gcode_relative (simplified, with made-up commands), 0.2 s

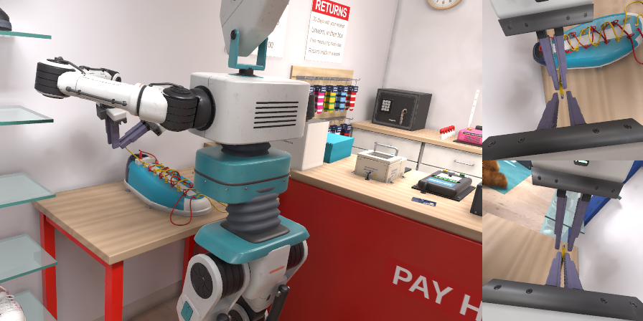R 565 131 987, 14 78 -61, 94 10 33, 7. L 557 167 996, 34 -23 -91, -94 -9 -33, 20. Base. Camera -769 788 1357, 70 -67 -26, -67 -74 10

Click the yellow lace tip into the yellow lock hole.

T1 G91 G1 X2.5 Y-4.5 Z0.2 A-1.8 B-1.4 C1.5 S0.4
T2 G91 G1 X-3.2 Y10.4 Z4.9
